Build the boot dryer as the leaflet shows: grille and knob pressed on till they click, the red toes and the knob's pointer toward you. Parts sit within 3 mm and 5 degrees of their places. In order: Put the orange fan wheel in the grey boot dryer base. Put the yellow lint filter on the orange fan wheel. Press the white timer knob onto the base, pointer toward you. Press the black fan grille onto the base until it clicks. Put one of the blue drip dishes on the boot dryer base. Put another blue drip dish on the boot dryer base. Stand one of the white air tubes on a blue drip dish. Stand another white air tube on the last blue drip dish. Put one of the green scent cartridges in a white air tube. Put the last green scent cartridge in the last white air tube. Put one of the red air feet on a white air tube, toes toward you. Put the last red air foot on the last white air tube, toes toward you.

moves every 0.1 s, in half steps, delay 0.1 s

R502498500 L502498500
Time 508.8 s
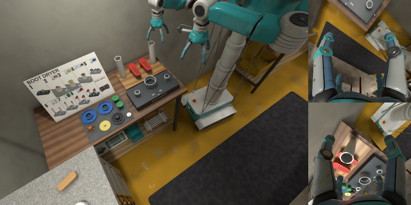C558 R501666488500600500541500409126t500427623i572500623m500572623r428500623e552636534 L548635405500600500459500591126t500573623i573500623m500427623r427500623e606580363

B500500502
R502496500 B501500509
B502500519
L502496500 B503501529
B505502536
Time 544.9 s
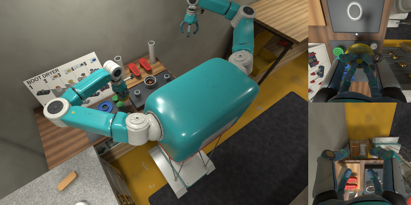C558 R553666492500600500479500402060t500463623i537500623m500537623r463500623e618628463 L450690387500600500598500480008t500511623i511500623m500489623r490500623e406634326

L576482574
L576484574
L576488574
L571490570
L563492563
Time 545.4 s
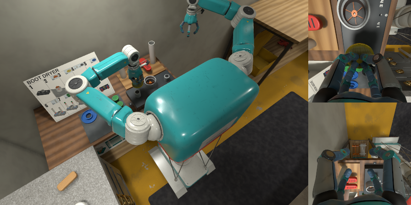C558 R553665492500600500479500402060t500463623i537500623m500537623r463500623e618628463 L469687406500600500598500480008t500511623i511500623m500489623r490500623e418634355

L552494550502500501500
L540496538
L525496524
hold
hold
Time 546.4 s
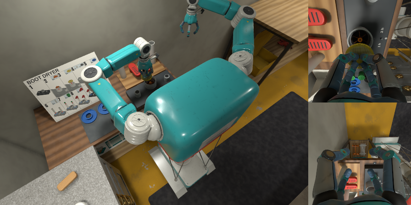C558 R553665492500600500479500402060t500463623i537500623m500537623r463500623e618628463 L482687420500600500598500480008t500511623i511500623m500489623r490500623e431634369

L522534510503500499500
L514534507503500497500
L508530503
L503522499
L503512499
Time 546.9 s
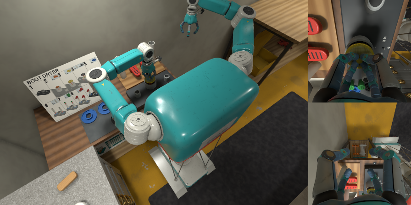C558 R553666492500600500479500402060t500463623i537500623m500537623r463500623e618628463 L487696422502600502598498480008t500511623i511500623m500489623r490500623e434639371

L503504499
hold
hold
hold
L499500496502500501500
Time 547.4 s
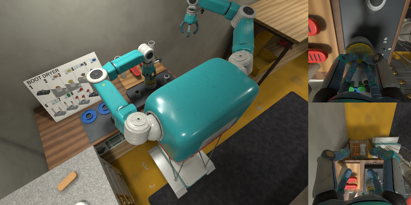C558 R553666492500600500479500402060t500463623i537500623m500537623r463500623e618628463 L487698422502600502598498480008t500511623i511500623m500489623r490500623e434641371

L499504496
L499506497
L501506498
L503508499
L503508499
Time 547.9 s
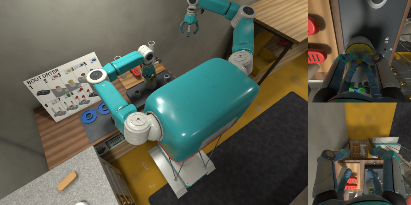C558 R553666492500600500479500402060t500463623i537500623m500537623r463500623e618628463 L487700422502600502598498480008t500511623i511500623m500489623r490500623e433642371

L501506498
L501506498
L501506498
L500506500
L500508500
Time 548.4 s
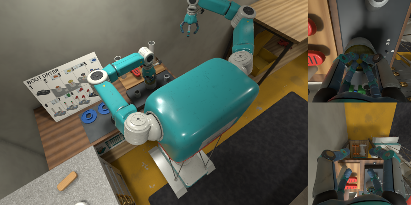C558 R553666492500600500479500402060t500463623i537500623m500537623r463500623e618628463 L487703422502600502598498480008t500511623i511500623m500489623r490500623e434643371

L501506498
L501502496
Li480500487m501518489
L501498498
hold
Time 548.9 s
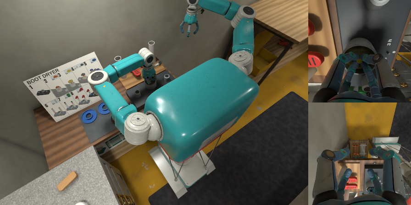C558 R553665492500600500479500402060t500463623i537500623m500537623r463500623e618628463 L487704422502600502598498480008t500511623i511500623m500489623r490500623e434644371

Lt500491495i485500491m501514492r515500491
Lt500497499i495500498m500505498r505500498
Lt500501500i501500500m500499500r499500500
Lt500502500i502500500m500498500r498500500
Lt500503500i503500500m500497500r497500500
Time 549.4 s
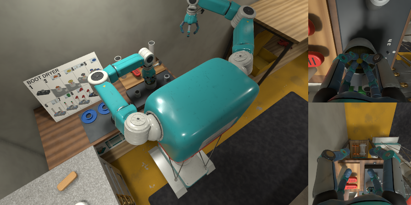C558 R553666492500600500479500402060t500463623i537500623m500537623r463500623e618628463 L487704422502600502598498480010t500512623i512500623m500488623r489500624e434644371

Lt500504500i504500500m500496500r496500500
Lt500512500i512500500m500488500r487500500
Lt500510500r485500499
Li508500500r485500499
Lm500491501r486500500
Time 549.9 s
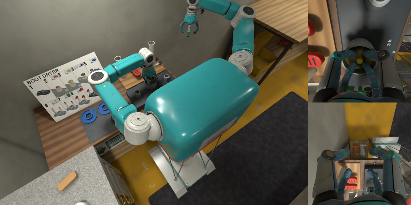C558 R553666492499600500479500402060t500463623i537500623m500537623r463500623e618628463 L487704422502600503598498480030t500523623i522500623m500480622r480500622e434644371

Li503500500m500493501r488500501
Li504500500m500492501r488500502
Lr488500503
Li505500501m500492501
Lm500492502r489500504
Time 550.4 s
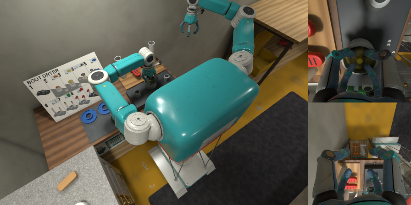C558 R553666492499600500479500402060t500463623i537500623m500537623r463500623e618628463 L487704423502600503598498480034t500524623i523500622m500477622r476500620e434644371

Lr489500504
L498500495i505500502r489500504
L498482495r489500504
L495464490m500493502
L485452471500502500500i499500500m500499501
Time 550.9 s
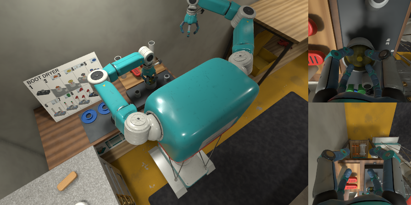C558 R553666492500600500479500402060t500463623i537500623m500537623r463500623e618628463 L487701422502600502598498480040t500524623i527500624m500471624r470500624e434643371

L471448451500504500500m500504500r502500500
L455456429500504500500i497500499m500505499r508500498
L446470413498504499500r509500498
L442480407497504501500m500503499
L442488407497504501500
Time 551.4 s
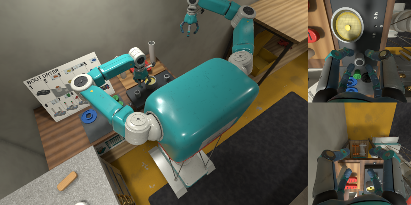C558 R553666492500600500479500402060t500463623i537500623m500537623r463500623e618628463 L477691407502600502597498477037t500524623i525500623m500474624r472500624e421636359

L443504410498504499500m500501500
L444522412498504499500r501500500
L447538415497504501500
L451550423499504502500e473514410
L458556434499504502500e483512424
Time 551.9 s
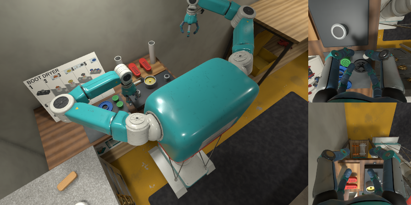C558 R553665492500600500479500402060t500463623i537500623m500537623r463500623e618628463 L460697381501600501596499473036t500524623i525500623m500475623r475500623e408637333

L466554445499504502500
L476544462498504499500
L484532473498504499500
L493518485
hold
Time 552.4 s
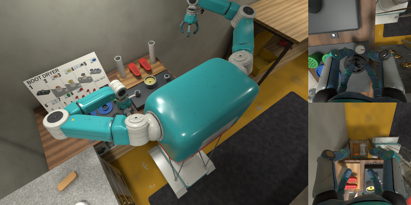C558 R553665492500600500479500402060t500463623i537500623m500537623r463500623e618628463 L452709369501600500595499469036t500524623i525500623m500475623r475500623e404640317

hold
hold
L503516499
L502534501501500503500
L502544501
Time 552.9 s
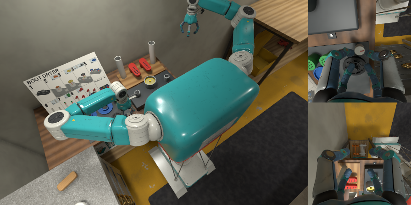C558 R553665492500600500479500402060t500463623i537500623m500537623r463500623e618628463 L453712369501600500595499469036t500524623i525500623m500475623r475500623e404642317

L502542501
L503534499500502500500
L503522499
L503510499
hold
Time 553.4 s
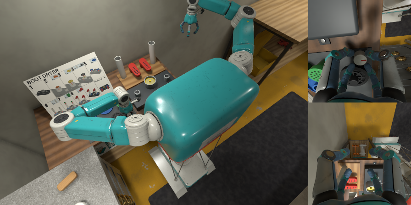C558 R553666492500600500479500402060t500463623i537500623m500537623r463500623e618628463 L453722370500600500595500468036t500524623i525500623m500475623r475500623e405649318

L501498498
hold
hold
hold
Lt500495500i495500500m500505500r506500500
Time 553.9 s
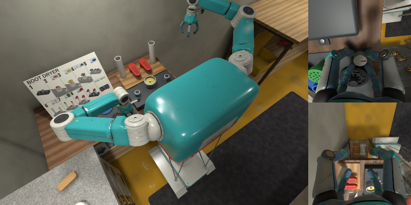C558 R553666492500600500479500402060t500463623i537500623m500537623r463500623e618628463 L453722370500600500595500468036t500524623i525500623m500475623r475500623e405649318

hold
Lt500495500i495500500m500505500r506500500
Lt500495500i495500500m500506500r506500500
Lt500499500i495500500m500501500r501500500
Lt500492496i488500495m500512494r513500494
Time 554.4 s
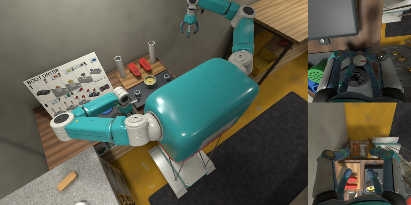C558 R553666492500600500479500402060t500463623i537500623m500537623r463500623e618628463 L453722370500600500595500468027t500520623i521500623m500479624r480500624e405649318

Lt500484491i477500487m500524486r524500486
Lt500481489i473500483m500528483r529500482
L501490498t500485492i479500488m500522488r523500487
L501476498i479500488
L503458499
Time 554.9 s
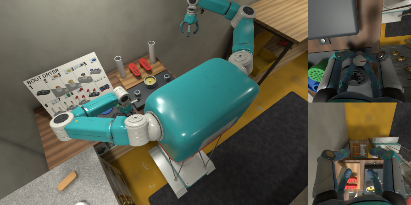C558 R553666492500600500479500402060t500463623i537500623m500537623r463500623e618628463 L453721369500600500595500468024t500518623i518500623m500481623r481500623e405649318

L502444501
L509430505
L522418514
L539418527
L552428540e515468576
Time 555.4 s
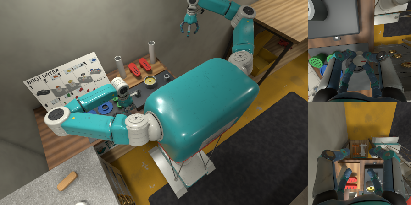C558 R553665492500600500479500402060t500463623i537500623m500537623r463500623e618628463 L456703372500600501595500468024t500518623i518500623m500481623r481500623e405640320

L562442548
L568456552
L573468558499498502500
L576480561
L578492560
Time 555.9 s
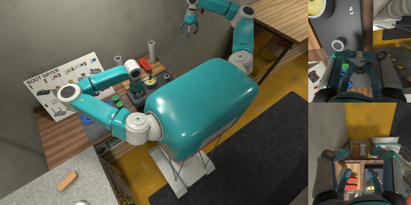C558 R553665492500600500479500402060t500463623i537500623m500537623r463500623e618628463 L474691387499600500595501469024t500518623i518500623m500481623r481500623e412635345

L577502559
L572506555
L563510550
L552510540
L540508529
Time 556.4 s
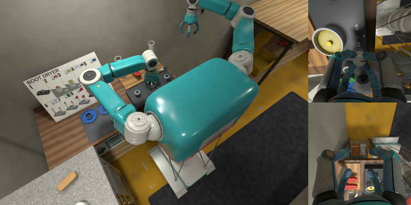C558 R553666492500600500479500402060t500463623i537500623m500537623r463500623e618628463 L492692401499600499595500469024t500518623i518500623m500481623r481500623e429637367

L525504520
L510500508m499522488
hold
L501498498502500501500
hold
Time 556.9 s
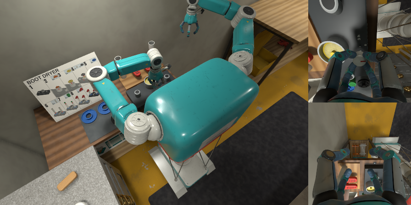C558 R553666492500600500479500402060t500463623i537500623m500537623r463500623e618628463 L498694406500600500595500469024t500518623i518500623m500481623r481500623e434638372

hold
L503510497
L503522497500498500500
L503534497
L503538499
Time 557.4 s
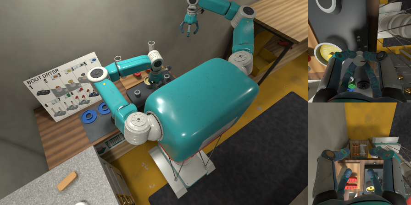C558 R553666492500600500479500402060t500463623i537500623m500537623r463500623e618628463 L498697406499600500595501470024t500518623i518500623m500481623r481500623e435640372

L501536498
L501528498
L501518498
L501512498
hold
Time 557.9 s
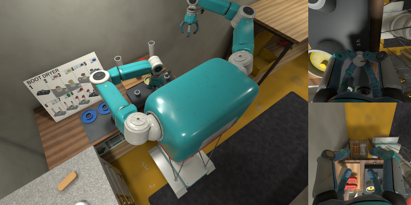C558 R553666492500600500479500402060t500463623i537500623m500537623r463500623e618628463 L498706406500600500595501470024t500518623i518500623m500481623r481500623e435645372

Li478500487m499521488
hold
hold
L500498500500498500500m499521489
L501500498
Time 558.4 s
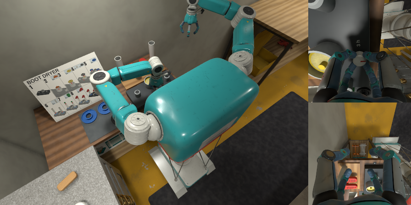C558 R553666492500600500479500402060t500463623i537500623m500537623r463500623e618628463 L498706406500600500595501470024t500518623i518500623m500481623r481500623e435645372

L501504498
L501506498
L501508498
L501510498t500485492i477500487m499523488r524500486
L500510500i479500488m499521489r523500487
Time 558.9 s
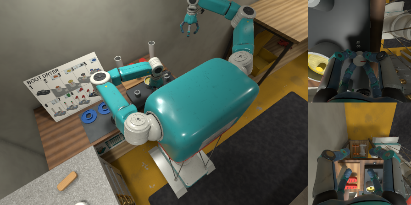C558 R553665492500600500479500402060t500463623i537500623m500537623r463500623e618628463 L498708406500600500596500471024t500518623i518500623m500481623r481500623e435646372

L500508500m499521489
L501508498m499521489
L501510498m499521489
L501512498i477500486m499523487r524500486
L501516498t500483491i474500484m499526485r527500484
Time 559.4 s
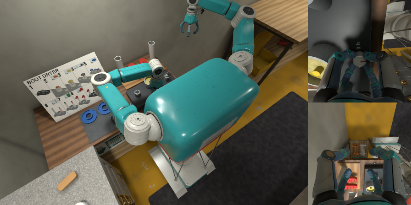C558 R553665492500600500479500402060t500463623i537500623m500537623r463500623e618628463 L498711406500600500596500471024t500518622i518500622m500481623r481500623e435648372

L500520500t500481489i472500482m499528483r529500481
L500522500t500479488i471500481m500530481r531500480
L500526500
L500528500r530500481
L500498500500500500500
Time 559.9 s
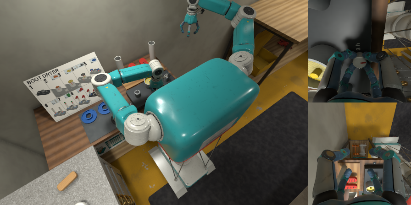C558 R553665492499600500479500402060t500463623i537500623m500537623r463500623e618628463 L498712406500600501596500470023t500518622i518500621m500482622r482500622e435649372

hold
hold
hold
hold
hold
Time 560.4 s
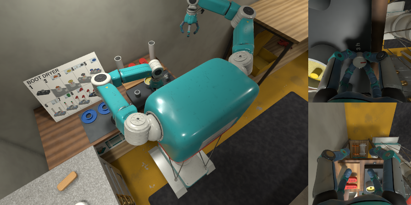C558 R553665492500600500479500402060t500463623i537500623m500537623r463500623e618628463 L498712406500600500596500470023t500518622i518500622m500482622r482500622e435649372

L500494500499504502500
L500490500499506502500
L500490500502504501500
hold
hold
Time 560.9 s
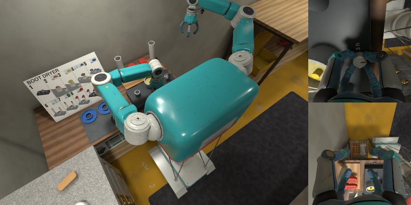C558 R553666492500600500479500402060t500463623i537500623m500537623r463500623e618628463 L498711406500600500595500468023t500518622i518500622m500482622r482500623e435648372

L501498498500500500500
hold
L501496498
hold
Lt500487494i482500491m500519491r520500490
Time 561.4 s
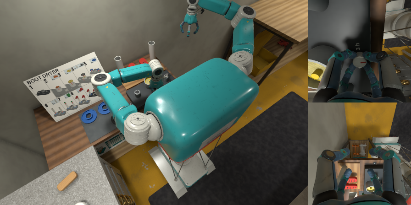C558 R553665492500600500479500402060t500463623i537500623m500537623r463500623e618628463 L498712406500600500595500468023t500518622i518500622m500482622r482500623e435648372

Lt500498499i496500499m500504499r504500499
Lt500501500i501500500m500499500r499500500
Lt500502500i502500500m500498500r498500500
Lt500503499i503500499m500497499r497500499
Lt500505500i505500500m500495500r494500500
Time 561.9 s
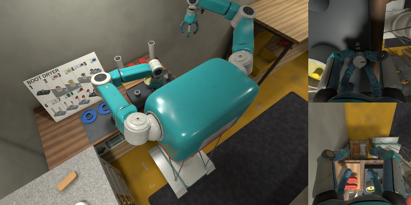C558 R553666492500600500479500402060t500463623i537500623m500537623r463500623e618628463 L498711406500600500595500468028t500521623i521500623m500479623r479500623e435648372

Lt500506500i506500500m500495500r494500500
Lt500504501i504500501
Lr498500500
hold
L501490498i501500500
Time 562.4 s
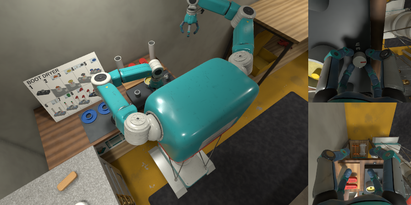C558 R553666492500600500479500402060t500463623i537500623m500537623r463500623e618628463 L498711406500600500595500468039t500526623i526500623m500474623r473500623e435648372

L501468498m500499500
L501444498
L501428498
L489422490500498500500
L466426475500496500500
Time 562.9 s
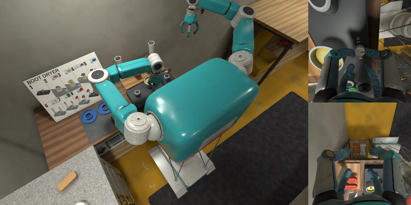C558 R553666492500600500479500402060t500463623i537500623m500537623r463500623e618628463 L498699406500600501595500468040t500527623i527500623m500473623r473500623e435642372

L442442460500496500500
L425468448498496499500
L416490443498496499500
L415502442
L415506442500496500500
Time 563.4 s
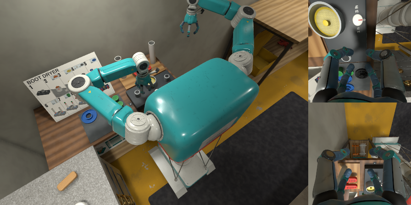C558 R553666492499600500479500402060t500463623i537500623m500537623r463500623e618628463 L481689395500600500596500471040t500527623i527500623m500473623r473500623e420635357

L416512444
L418518445500496500500
L418524445
L418530445500496500500
L421538448
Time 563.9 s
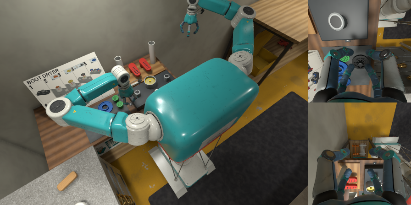C558 R553666492500600500479500402060t500463623i537500623m500537623r463500623e618628463 L455695378500600501597500475040t500527623i527500623m500473623r473500623e406636328

L428540453500496500500
L436540458500496500500
L449536465500496500500
L461530473500496500500
L473520482
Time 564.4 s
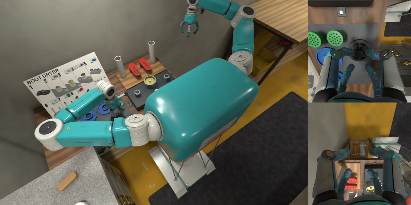C558 R553665492500600500479500402060t500463623i537500623m500537623r463500623e618628463 L437706367500600500598500478040t500527623i527500623m500473623r473500623e404637305

L488508492
hold
hold
L501516498500498500500t500499500i499500500m500501500r502500500e499502508
L501534496t500493498i491500497m500509497r510500497e500514511
